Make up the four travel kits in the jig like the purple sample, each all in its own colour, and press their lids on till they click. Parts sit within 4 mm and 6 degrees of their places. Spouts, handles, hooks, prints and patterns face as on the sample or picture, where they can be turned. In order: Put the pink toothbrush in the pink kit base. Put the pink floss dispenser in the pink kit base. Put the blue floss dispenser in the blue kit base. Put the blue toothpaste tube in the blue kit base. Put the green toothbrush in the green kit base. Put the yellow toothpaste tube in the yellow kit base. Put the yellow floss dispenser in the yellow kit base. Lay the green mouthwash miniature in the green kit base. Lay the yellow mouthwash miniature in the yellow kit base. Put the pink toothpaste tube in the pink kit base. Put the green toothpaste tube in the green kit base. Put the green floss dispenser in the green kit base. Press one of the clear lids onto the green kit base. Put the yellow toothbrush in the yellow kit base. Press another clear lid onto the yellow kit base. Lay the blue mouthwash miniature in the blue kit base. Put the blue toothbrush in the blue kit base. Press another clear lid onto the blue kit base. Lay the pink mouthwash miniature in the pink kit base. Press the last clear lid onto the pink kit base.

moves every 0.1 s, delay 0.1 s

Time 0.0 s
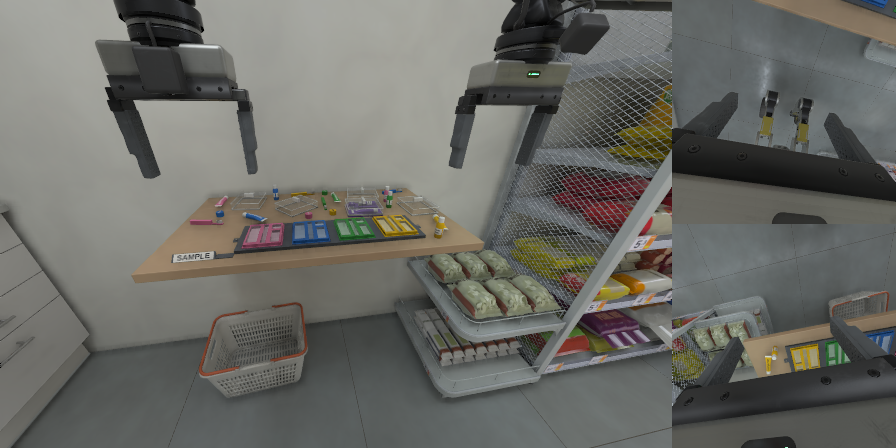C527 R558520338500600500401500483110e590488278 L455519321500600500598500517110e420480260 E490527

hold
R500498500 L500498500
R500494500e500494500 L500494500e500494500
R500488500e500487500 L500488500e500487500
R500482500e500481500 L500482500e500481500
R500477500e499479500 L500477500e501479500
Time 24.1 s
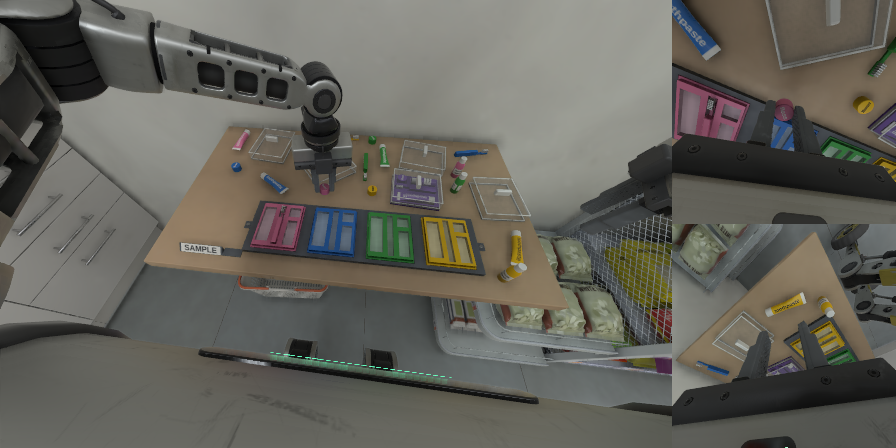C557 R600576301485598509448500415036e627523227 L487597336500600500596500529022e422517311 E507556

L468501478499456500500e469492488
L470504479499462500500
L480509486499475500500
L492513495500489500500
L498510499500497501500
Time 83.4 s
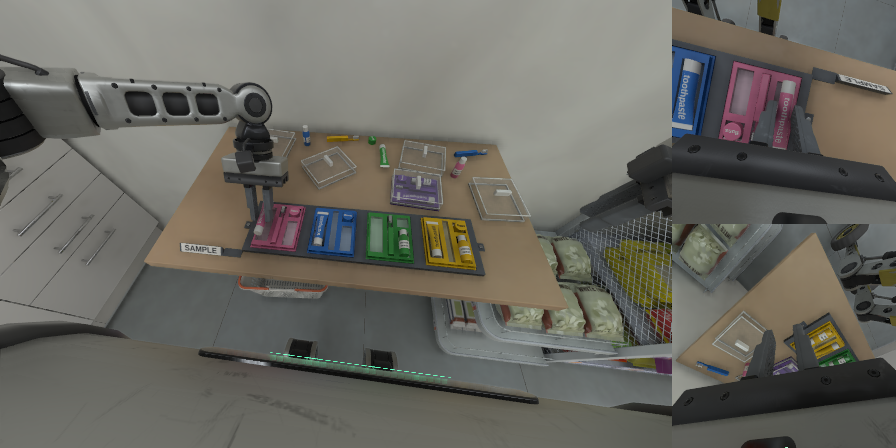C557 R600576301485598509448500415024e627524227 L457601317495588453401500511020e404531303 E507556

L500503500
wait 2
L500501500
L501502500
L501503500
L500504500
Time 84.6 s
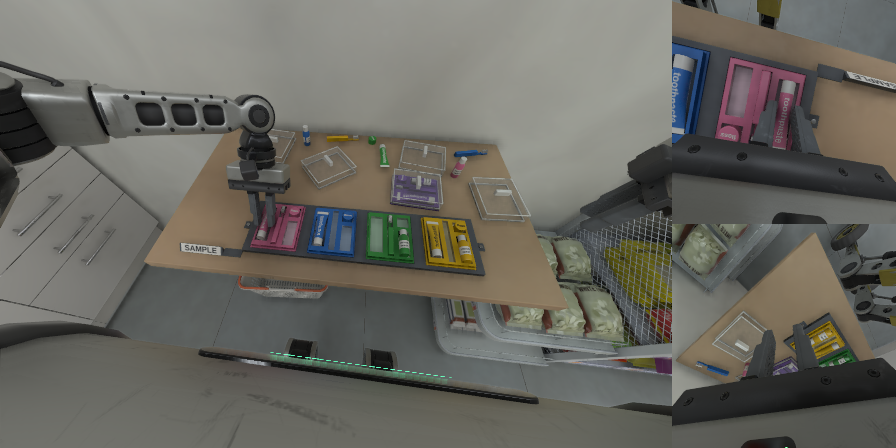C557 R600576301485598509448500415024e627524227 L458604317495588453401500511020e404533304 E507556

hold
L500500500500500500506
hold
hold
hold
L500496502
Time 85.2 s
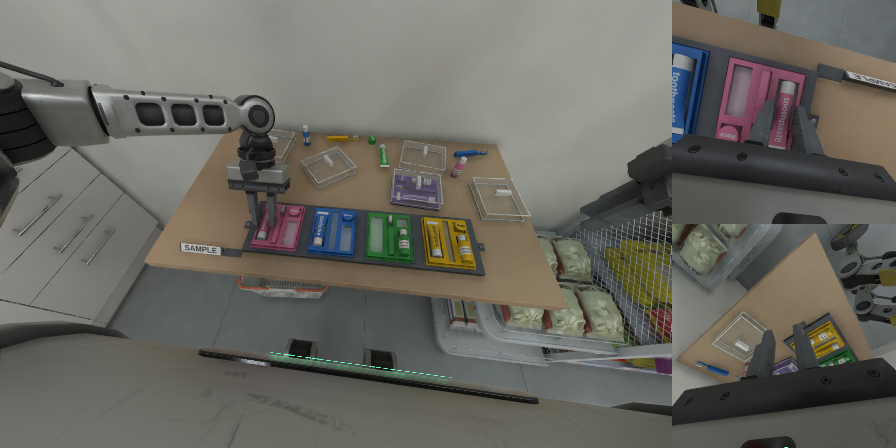C557 R600576301485598509448500415024e627524227 L458604317495588453401500511026e404533304 E507556

L501490506
L501478507
L501465504
L500463499e494481498
L499473494
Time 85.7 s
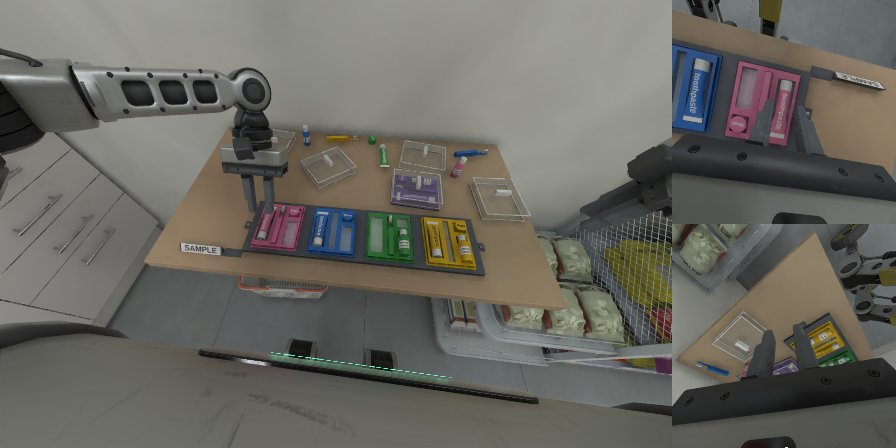C557 R600576301485598509448500415024e627524227 L458590319495589454401500511026e404527303 E507556

L499486493
L499495496
hold
hold
B501500500
B509500501
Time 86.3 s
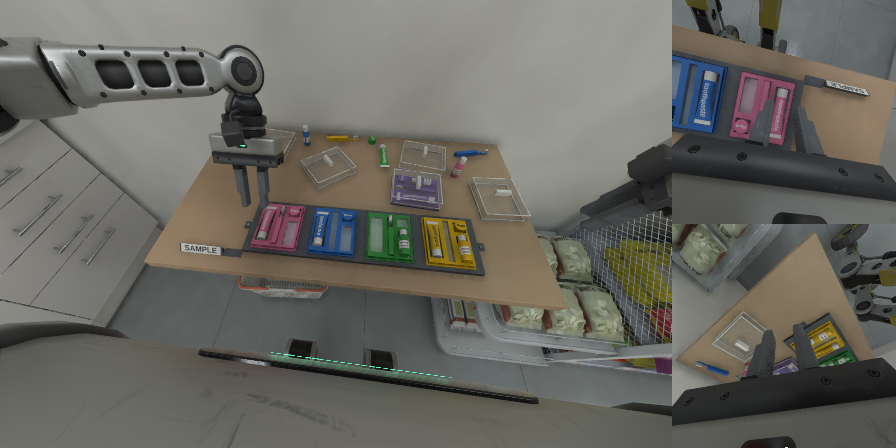C557 R600576301485598509448500415024e627524227 L458587318495588453401500511026e402526303 E507556

B521500502
B529500502
B526500502
hold
hold
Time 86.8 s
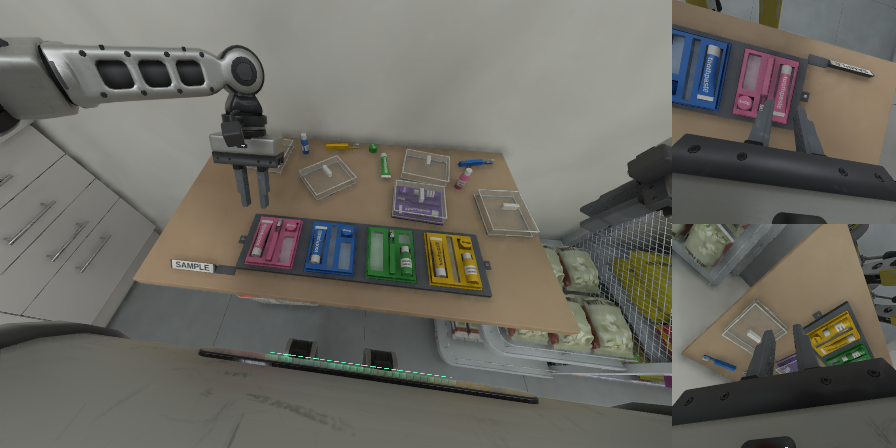C557 R600576301485598509448500415024e627524227 L458588317495588453401500511026e402525302 E507556

hold
hold
hold
hold
R499500500 L500499500
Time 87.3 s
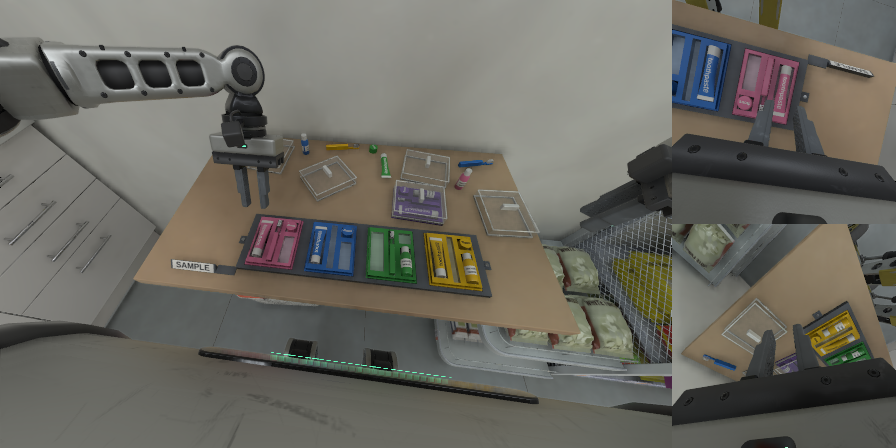C557 R600576301485598509448500415024e627524227 L458587317495588453401500511026e402526303 E507556

R495500505500498500500 L499495500501496502500
R490500511501494499500 L498490500503490504500
R480500520503488498500 L494484501506481508500
R470500529504483497511 L488479502509473511500
R462500538505476495500 L482480503510465513500
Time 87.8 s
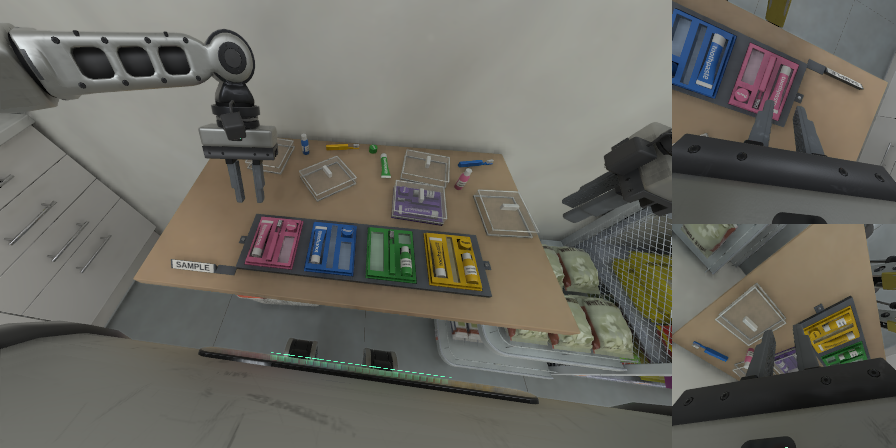C557 R590576312487599510466505406035e626518237 L454580318497592461403487478026e398522299 E507556

R457500542506469494500 L477483504511460513500e477485479
R455500544507465493500 L475487504511457512500e477488477
R454499544507463493500 L474490504511456511500e476494475
R454500545507461492500 L474494503510455510500e477497474
R455501545507459491500 L475496504510455508500e479499474
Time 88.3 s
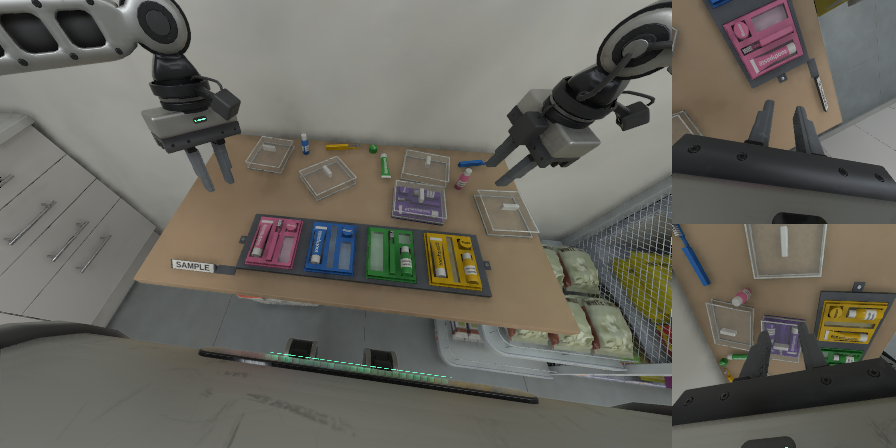C557 R566576335492599514533516407035e614509267 L441574320501598480453483413026e385517287 E507556

R456503544506459491500 L475497504510455506500e479502472
R455505545506459490500 L475497504509454504500e480504471
R456509544505460490500 L474498503509454502500
R457514544505461490500 L473499503508454500500
R460522541504464490500 L472499504508454498500
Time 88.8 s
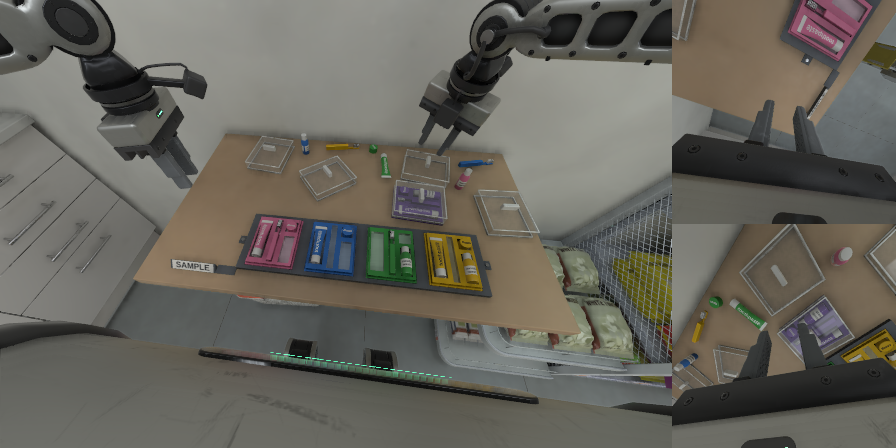C557 R542581358497598519589511456035e590511290 L427573322506600500535498406026e375520271 E507556

R463530538504467491500 L471500505507455497500
R473536529503472492500 L472502504506459496500
R483538519503478493500 L474504504505465495500
R493531510502486495500 L481506503504475496500
R499521505501492498500 L489507502502485498500
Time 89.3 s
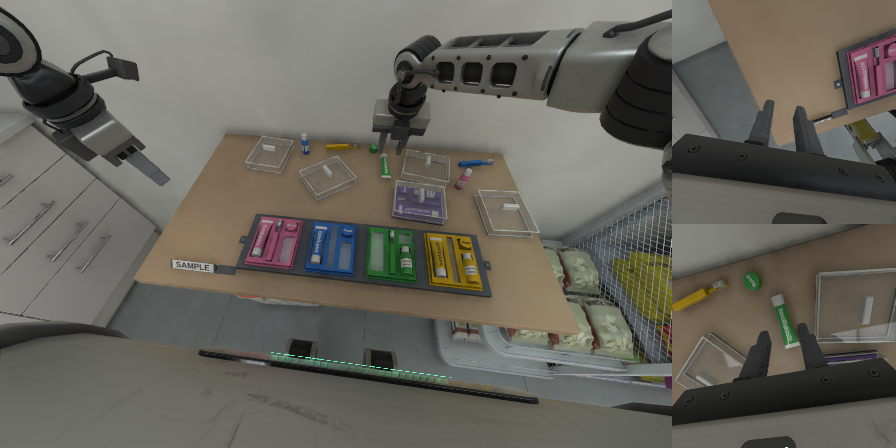C557 R531598369501598522600500495035e570524300 L414575324509599514583500445026e370525256 E507556

R501510502501497499500 L496505500501493499500
hold
L500500500
R501499500500500500500
R501500500
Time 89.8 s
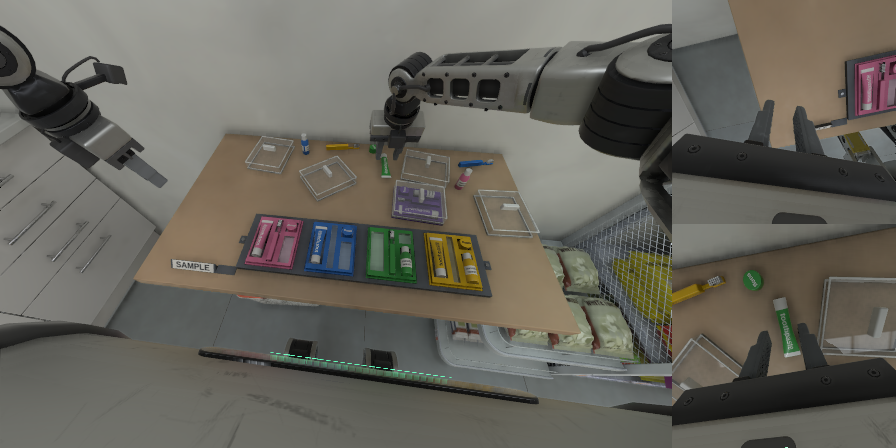C557 R531600369501597523600500496035e570526300 L413576324509598515585500448026e369526255 E507556

R501501500
R501506501
R501512502
R501516503500499500500
R501515503
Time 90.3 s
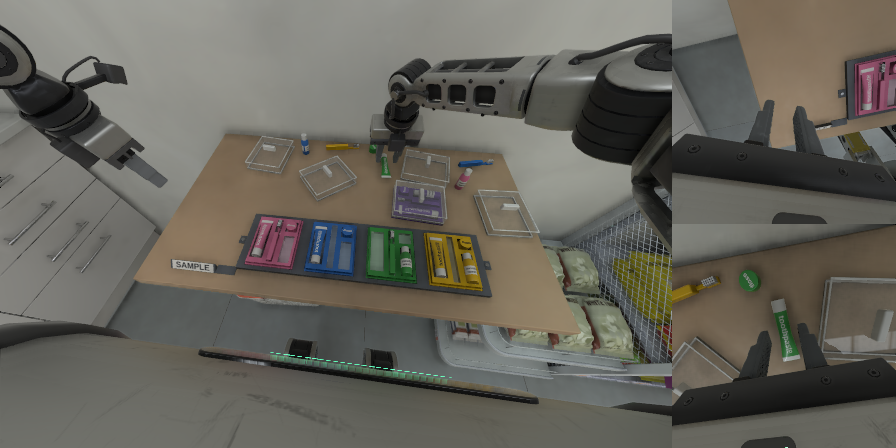C557 R531604370501597523600500497035e569529300 L413576324509598515585500448026e370526255 E507556

R500511502
R500506502
R500503501
hold
hold
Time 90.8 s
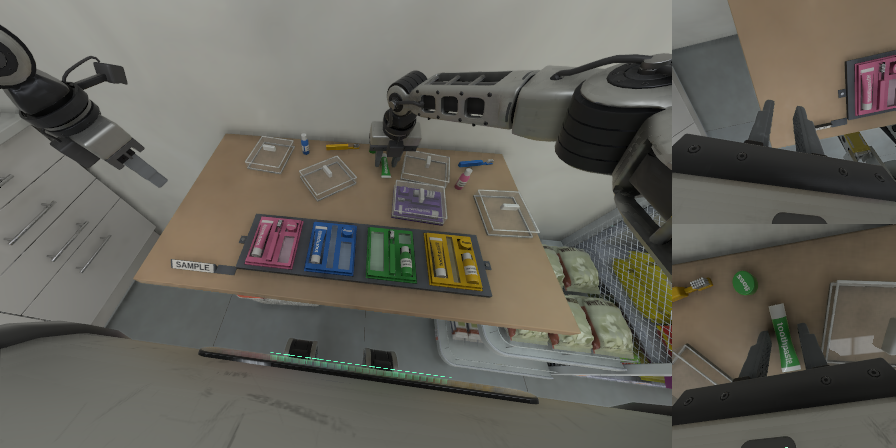C557 R531608370501597523600500497035e567531300 L413576324509598515585500448026e370526255 E507556

R500500500500500500484
hold
hold
R500500500500500500497
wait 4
R500494499500499500500
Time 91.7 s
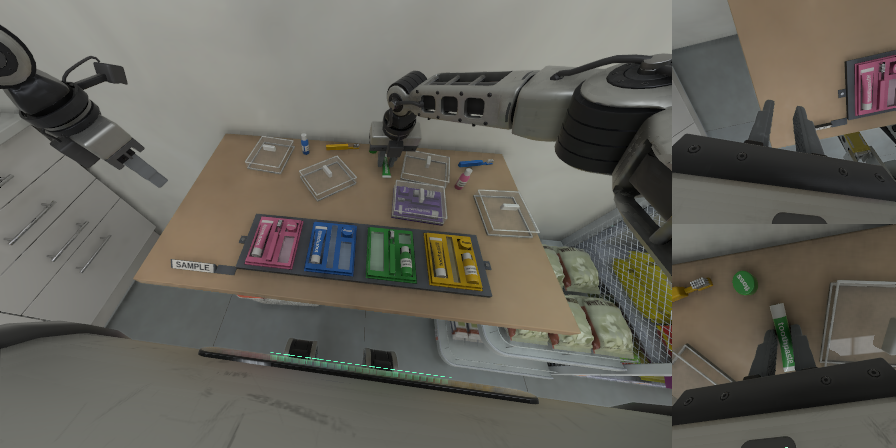C557 R531608370501597523600500497019e567531300 L413576324509598515585500448026e370526255 E507556

R500487496499496499500
R499478491498486497500e507482499 Le500500499
R496473484496475496500
R495475475494466494500
R495481467494460493500
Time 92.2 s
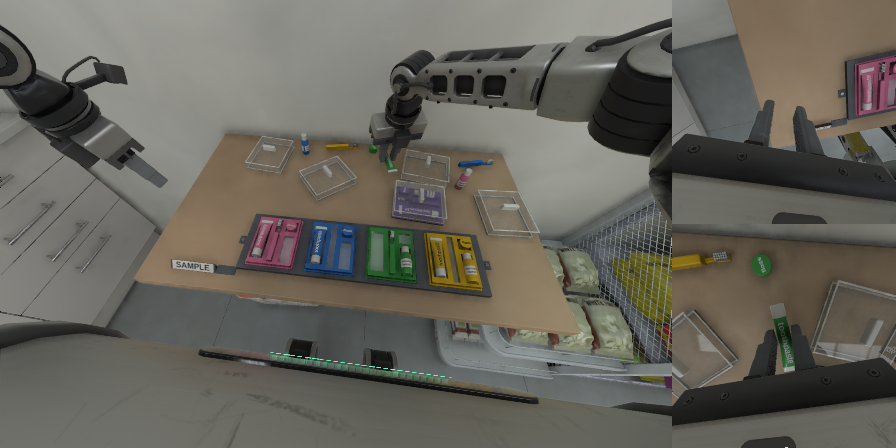C557 R530597364500598518595494530019e572523299 L413576324509598515585500448026e370526255 E507556

R494488464493458494500
R493492464493457495500
R493496465493457496500
R494498466493457498500
R494499467493457499500
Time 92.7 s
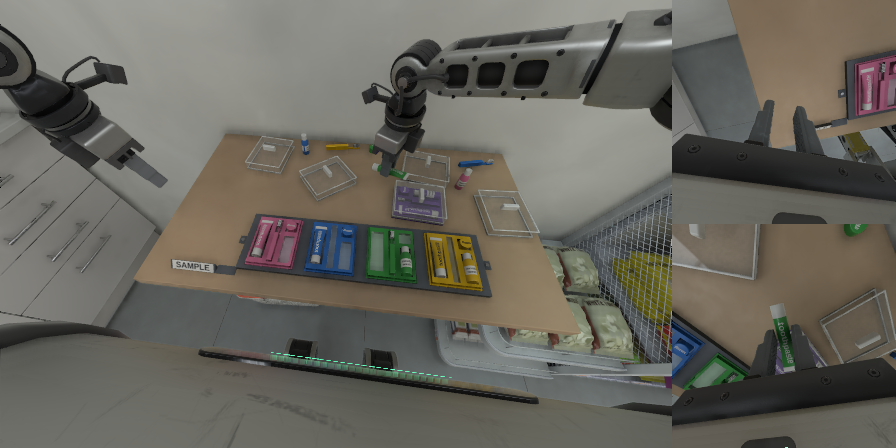C557 R527593345499600506545495589019e580519296 L413576324509598515585500448026e370526255 E507556

R494500468494456499500
R494501468494456500500e506497497
R494500468494456501500
R494500468494457503500
R494500467494457504500
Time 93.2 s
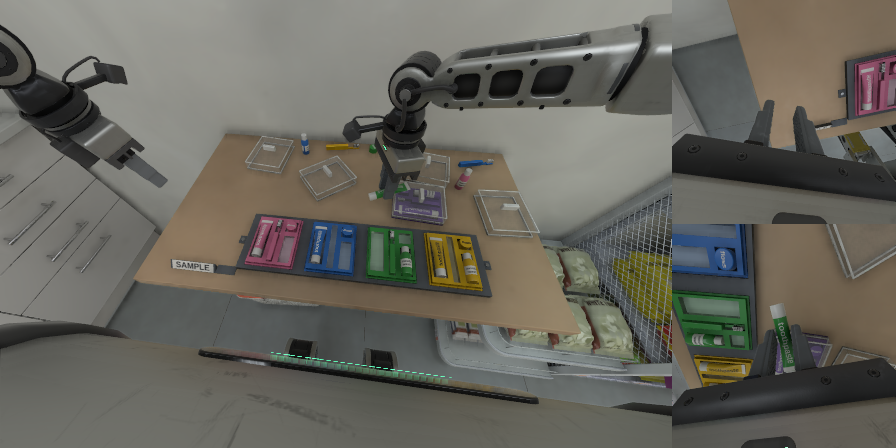C557 R524593328498600494466505594019e584518294 L413576324509598515585500448026e370526255 E507556

R494500466494457504500
R494501464494457505500
R493502462494457506500
R493505461494458507500
R494512465495462507500e501509500
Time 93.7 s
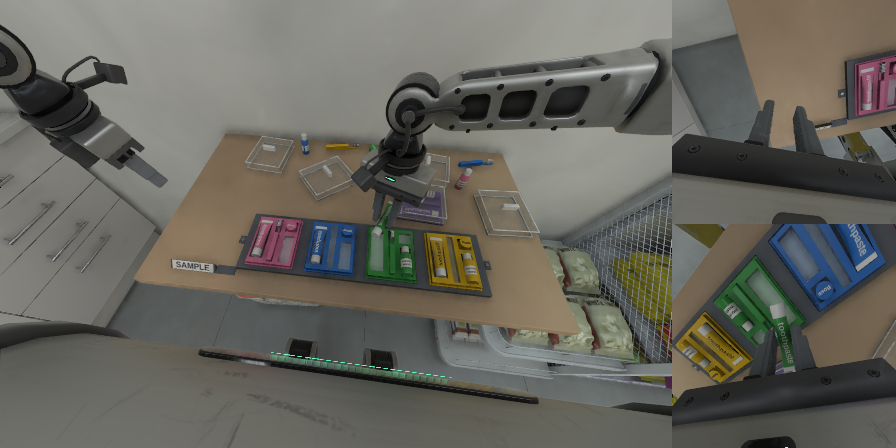C557 R520594306498598481406505534019e587522293 L413576324509598515585500448026e370526255 E507556

R495519472496469507500
R497519484497481504500
R499515494498493502500
R499508500
R500503500500500500500
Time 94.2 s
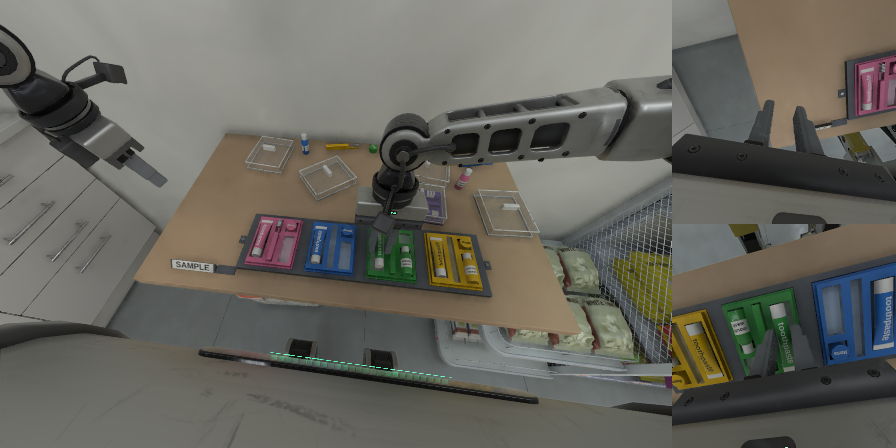C557 R519602300497597477401500511019e587527294 L413576324509598515585500448026e369526255 E507556

hold
hold
R500501501
R499502501
R499503500
R500504500
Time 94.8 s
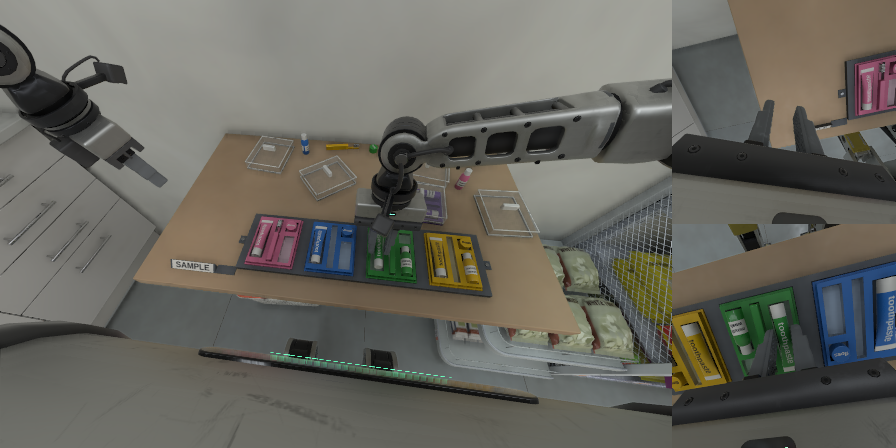C557 R519603300498597477401500511019e586527294 L413576324509598515585500448026e370526255 E507556

R500505500
R500505500
R500503500
hold
R500500500501500500500
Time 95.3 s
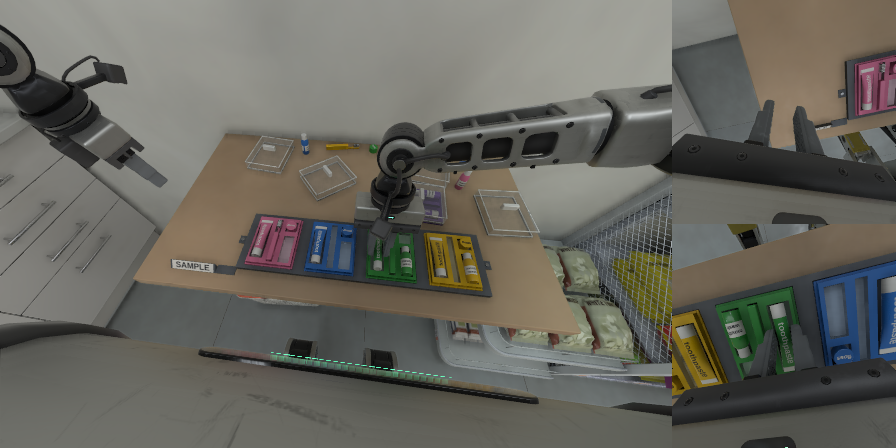C557 R519604300498597477401500511019e586528294 L413576324509598515585500448026e370526255 E507556

hold
hold
R500500500500500500507
hold
R500499500
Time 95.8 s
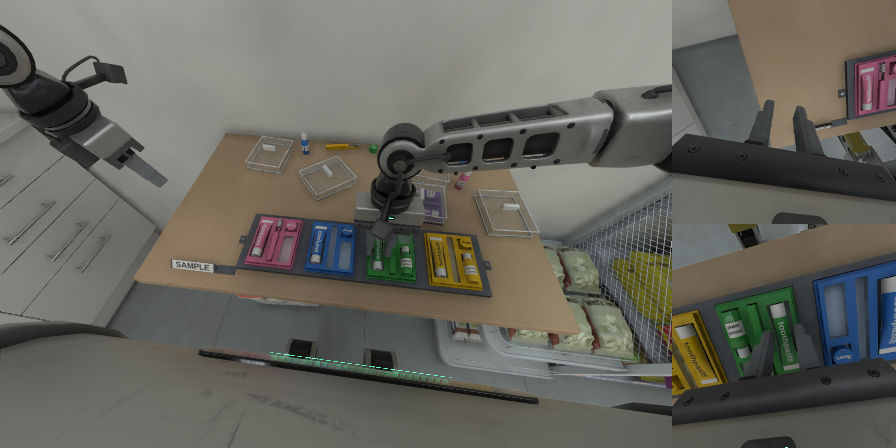C557 R519604300498598478401500511026e586528294 L413576324509598515585500448026e370526255 E507556

R500494501
R500488504
R501483515502500500500
R502481528505500499510
R503487543509501498500
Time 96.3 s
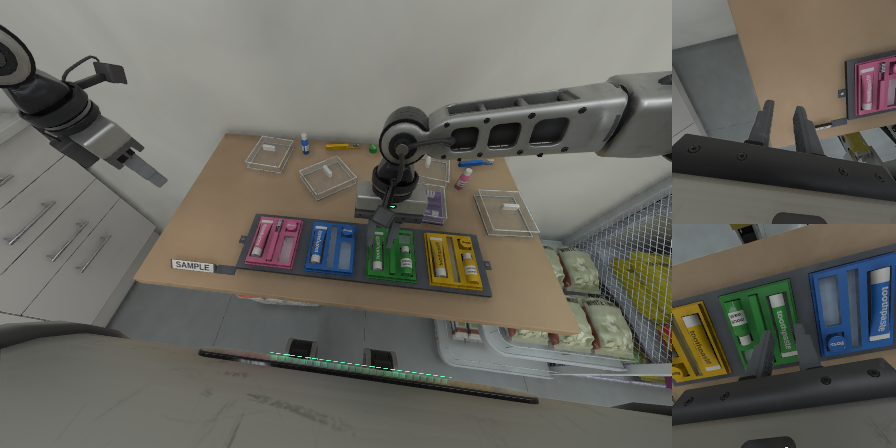C557 R519597309498598483401500512036e586525294 L413576324509598515585500448026e369526255 E507556

R504495554513501498500
R504499559515501498500e488492505
R504500560517501497500e486495506
R504500561518501497500e485497506
R504500561519501498500
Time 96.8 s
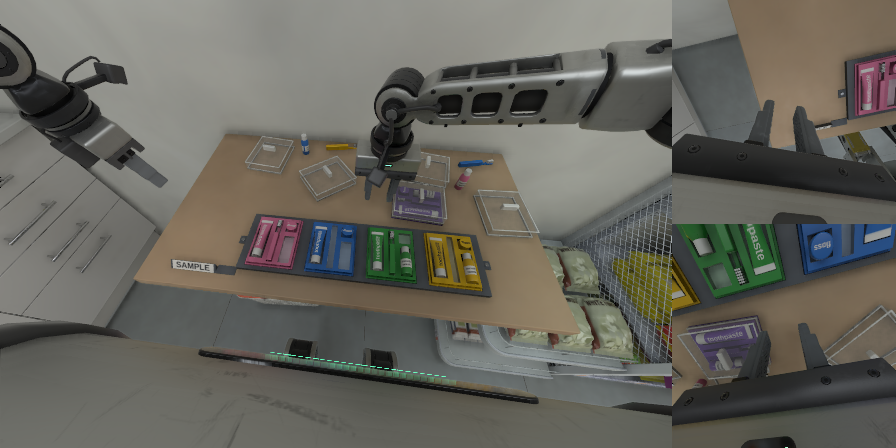C557 R521597340503599511401501514036e579522297 L413576324509598515585500448026e370526255 E507556

R504500561519501498500
R504500561519501497500
R504501560518501497500
R504501559516501498500
R503502553514501499500
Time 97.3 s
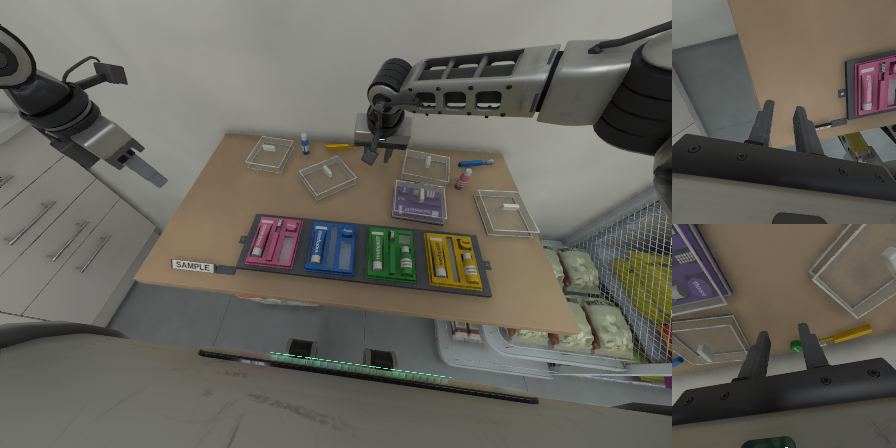C557 R523596369507592539401501516036e569525300 L413576324509598515585500448026e370526255 E507556

R503504545511501499500
R502508530507500499500
R501509516504500499500
R500506506
R500503501501500500500
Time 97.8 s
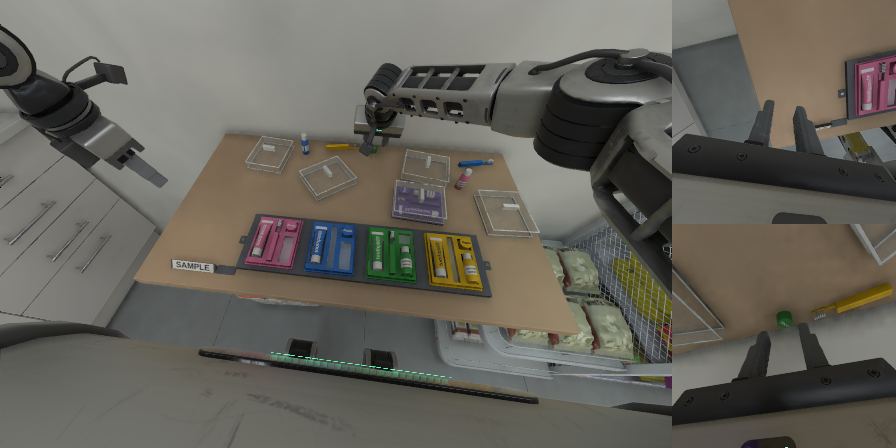C557 R524599383509587549401500517036e561531301 L413576324509598515585500448026e370526255 E507556

R499501500
hold
R500501501
R500506503
R500511506
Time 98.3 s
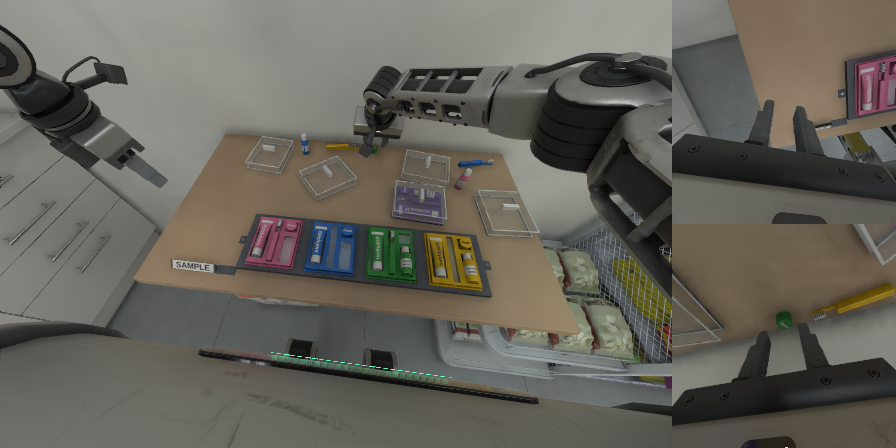C557 R524601384509587549401500517036e560532301 L413576324509598515585500448026e369526255 E507556

R501513507
R501513507
R501510506
R501507503
hold
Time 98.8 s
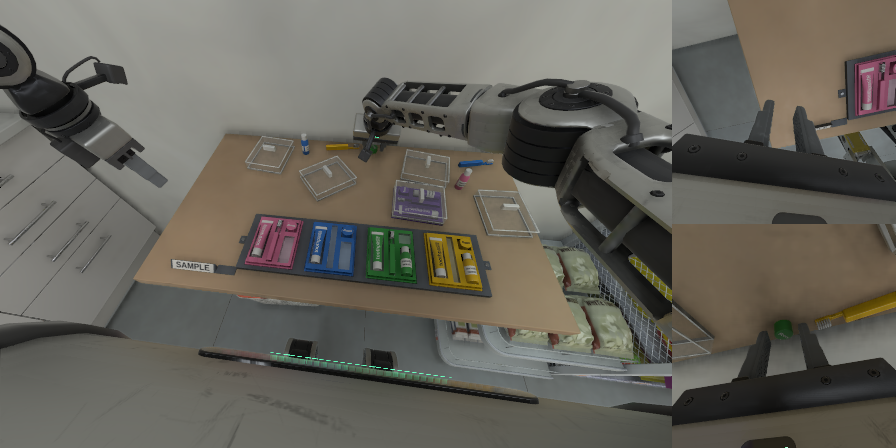C557 R525606387509587549401500517036e556537301 L413576324509598515585500448026e370526255 E507556

hold
R500500501500500500484
hold
hold
hold
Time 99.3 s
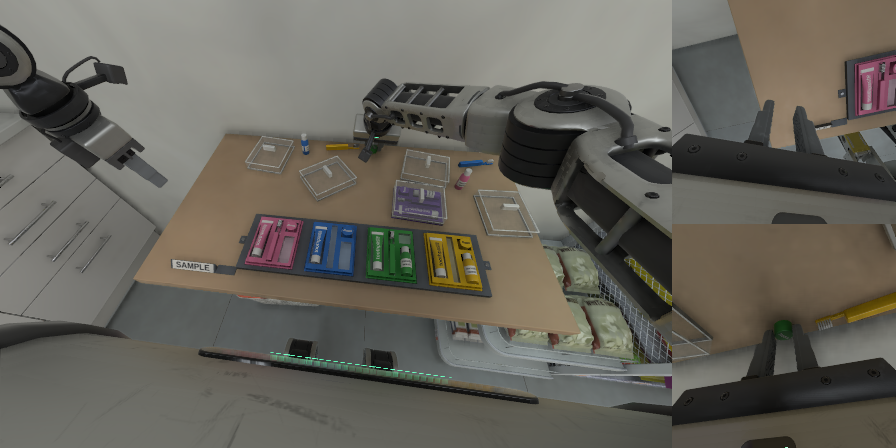C557 R524606387509587549401500517023e555537301 L413576324509598515585500448026e370526255 E507556

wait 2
R500493499500501501500
R500486497499504501500
R502475489497511503500
R503469476494519506500
R506472460492530508500
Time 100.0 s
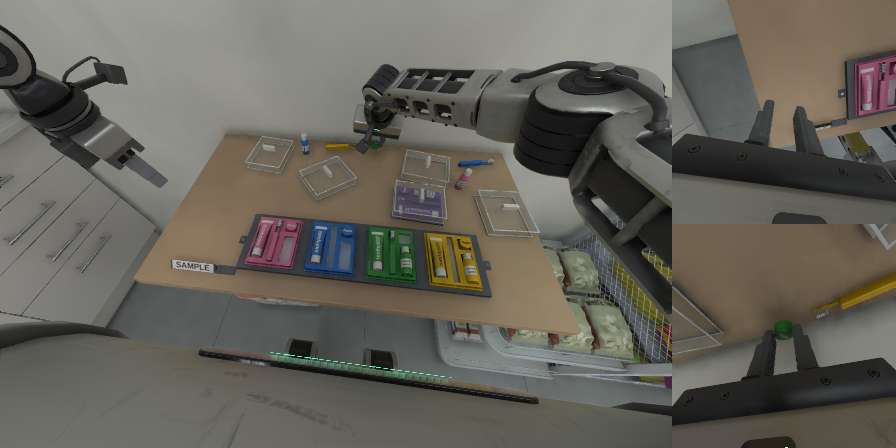C557 R525597382512589544405496532023e560530301 L413576324509598515585500448026e370526255 E507556

R507482446490538509500
R507491440489543507500
R507496440490546505500
R507498441491548502500
R508500441492548498500e507494498
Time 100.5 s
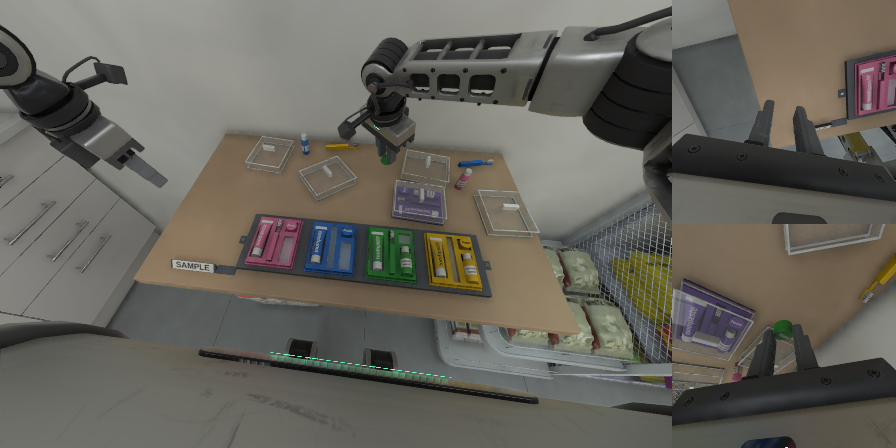C557 R529591349525596511464499593023e570523300 L413576324509598515585500448026e370526255 E507556

R508501441493548495500
R507501440495547492500
R508502439496545489500
R508504439497542487500
R507511446498535487500
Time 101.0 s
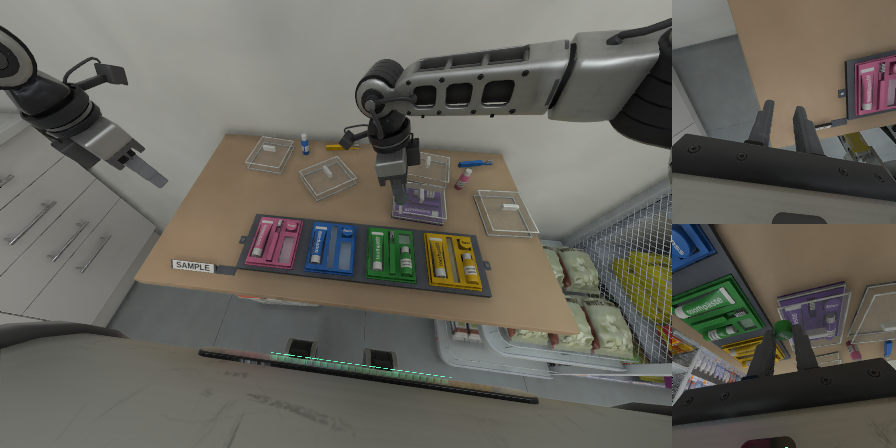C557 R534593318537590479542504591023e574522298 L413576324509598515585500448026e370526255 E507556

R505519458499527489500
R503521475499516493500
R501517491
R500510499
R499503500500500500500
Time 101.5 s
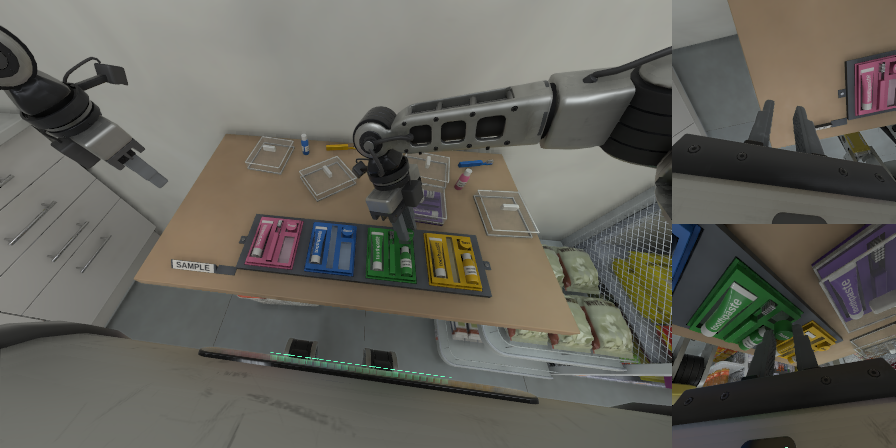C557 R535601309540587471559500581023e575528298 L413576324509598515585500448026e370526255 E507556

hold
hold
R500501500
R500503500499501500500
R500505500
R499505500
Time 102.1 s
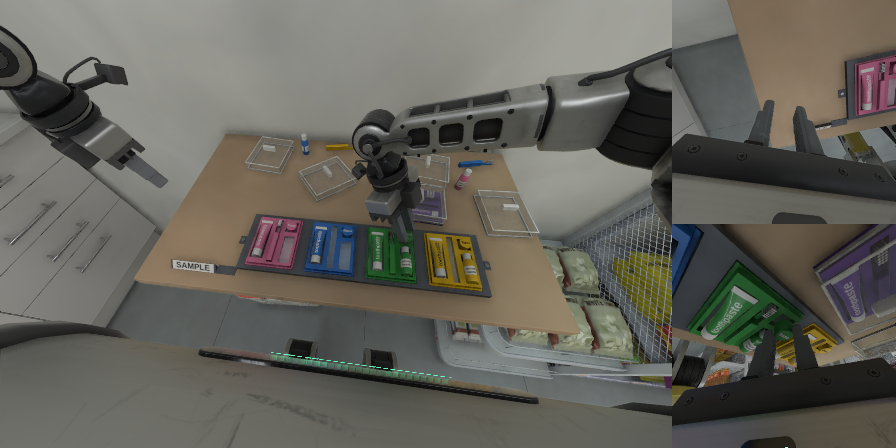C557 R535602309540587470560500580023e574528299 L413576324509598515585500448026e370526255 E507556

R499506500
R500506500
hold
hold
hold
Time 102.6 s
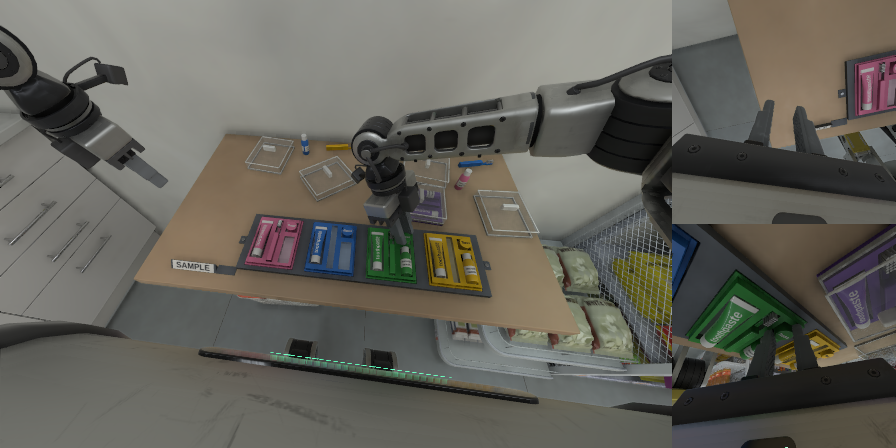C557 R534604309540587470560501580023e574530299 L413576324509598515585500448026e370526255 E507556

R500500500500500500505
hold
hold
hold
R500496500
R500489500
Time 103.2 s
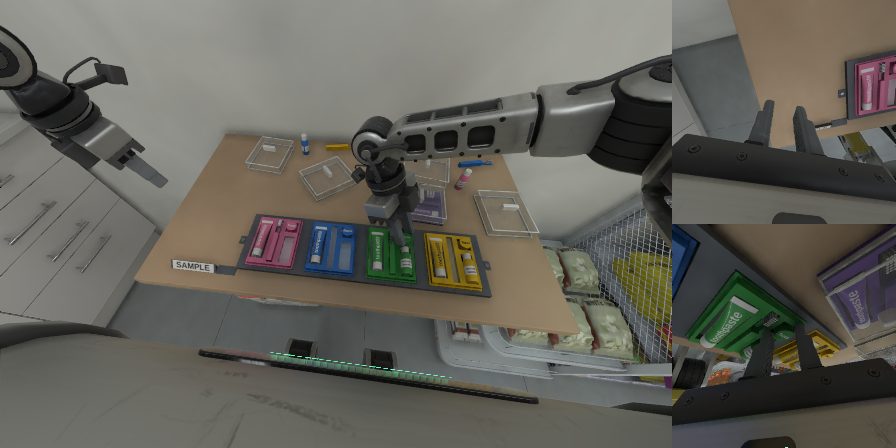C557 R534604309540587470560501580028e574529299 L413576324509598515585500448026e370526255 E507556

R503480506503503500500
R507471516507510501500
R513472530512518502495
R520481546517527502500e516482493
R525491557520533504500e516490493
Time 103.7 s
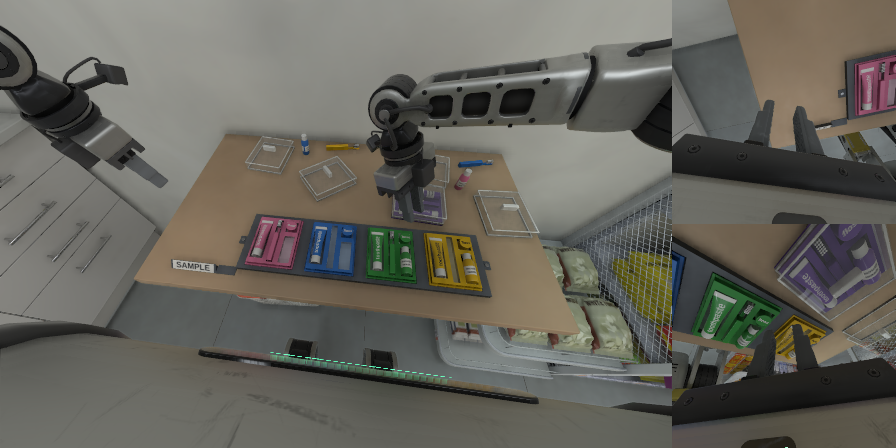C557 R541591325529593477582488556023e580521296 L413576324509598515585500448026e370526255 E507556

R526497560520537505500
R526500560519539507500
R526501560517539508500
R525501557514535509500
R522503552511529508500
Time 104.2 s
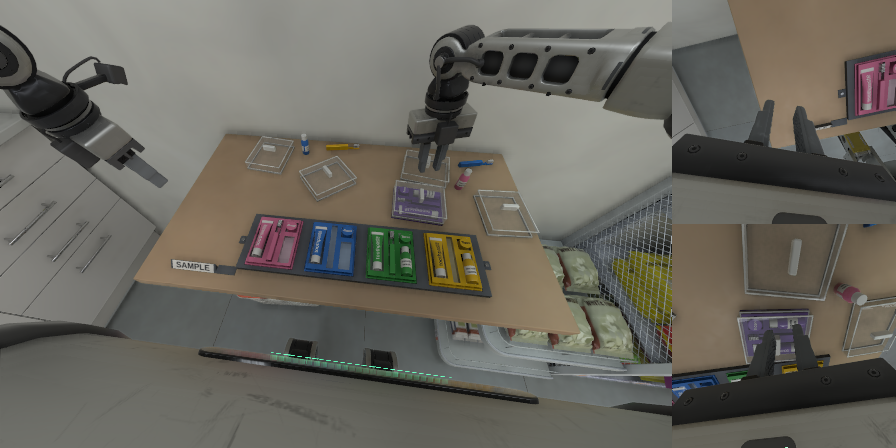C557 R553590353507599493600492494023e584523295 L413576324509598515585500448026e369526255 E507556

R517506540508521506500
R510510525504513504500 L500500500
R504509512502506502500
hold
hold
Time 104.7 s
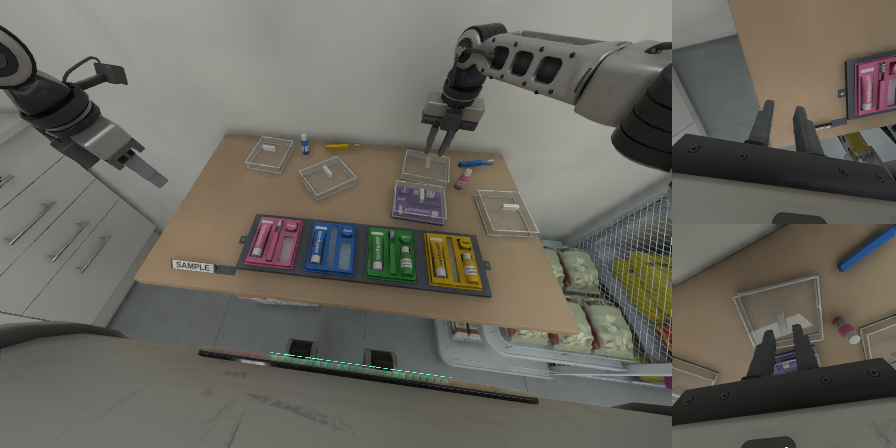C557 R558594365500600500596500472023e579528297 L413576324509598515585500448026e370526255 E507556

hold
hold
R499508500
R499515501
R499519501
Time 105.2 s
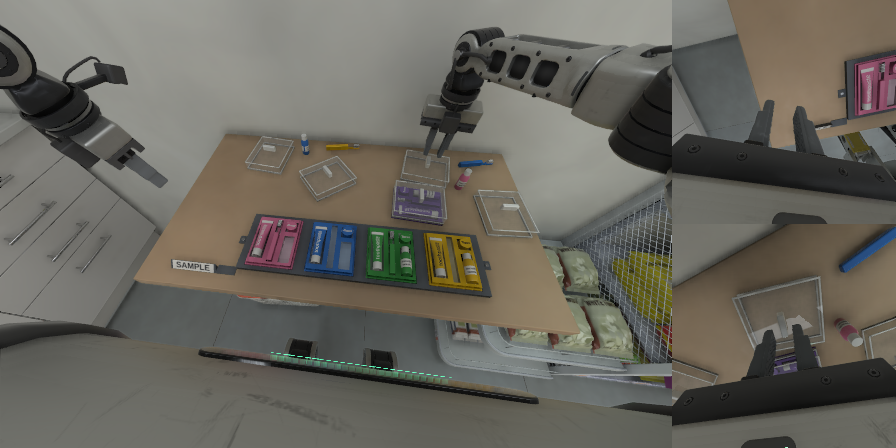C557 R558598365500600500596500472023e578529297 L413576324509598515585500448026e370526255 E507556

R499517501
R500513500
R500508500
hold
hold
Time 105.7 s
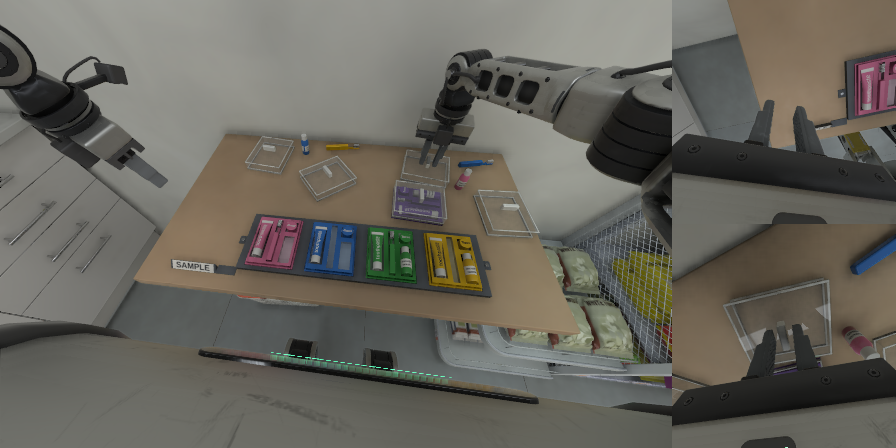C557 R558603365500600500596500472023e577533297 L413576324509598515585500448026e370526255 E507556

R500500500500500500484
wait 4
R500500500500500500497
hold
hold
R500493500500499500500
R499484498500497500500
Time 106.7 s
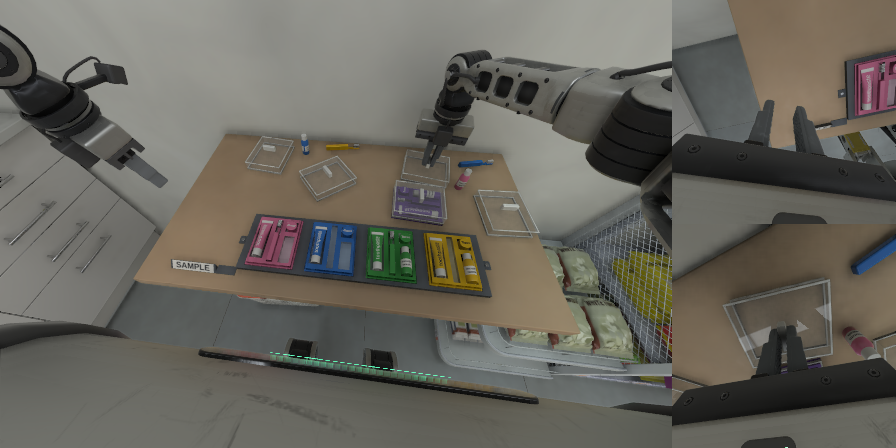C557 R558602365500600500596500473008e577532297 L413576324509598515585500448026e370526255 E507556

R494473489500489500500
R488467478500479500500
R483471464500470500500
R478479454500465500500
R474488447499460500500
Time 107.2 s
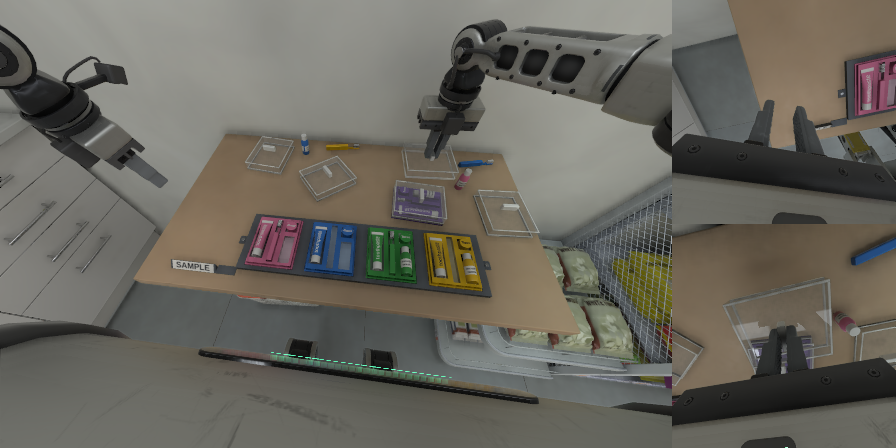C557 R551588351500600501599500513008e590522291 L413576324509598515585500448026e370526255 E507556

R471494443499455500500e520489486
R470498442499453500500
R471500441499453500500
R470501441499454501500
R470502442499456501500
